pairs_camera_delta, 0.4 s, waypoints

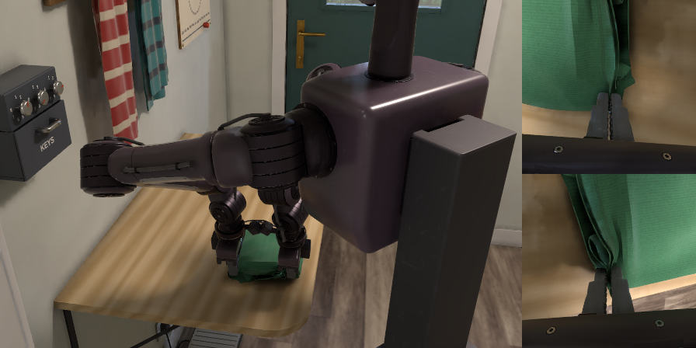R 75 239 1318, 5 72 69, 17 -69 70, 5. L -68 235 1331, 3 79 61, -17 61 -77, 2. Base. Camera 861, 0 -88 -47

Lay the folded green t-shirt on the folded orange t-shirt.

R: position x=+0 y=+1 z=+0 rotation rx=-0.1 ry=+0.0 rz=-0.1 grip=-3 | L: position x=+1 y=-3 z=+5 grip=+1 | base forward=+0 left=+0 turn_left=+0.0
